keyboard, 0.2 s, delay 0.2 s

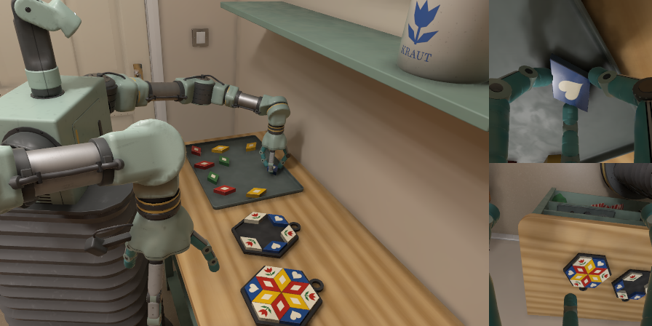R -106 465 403, 0 100 0, 2 0 100, 142, tips 0 -82 147, 71 41 147, -71 41 147. L 137 725 1203, 1 100 1, 96 -1 29, 41, tips 0 29 147, 24 -15 146, -25 -14 146. Base. Camera 749, 2 51 86, 100 -4 0

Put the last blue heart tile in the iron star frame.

L> a4 r12 s11 e2 x15 index 0 1 0
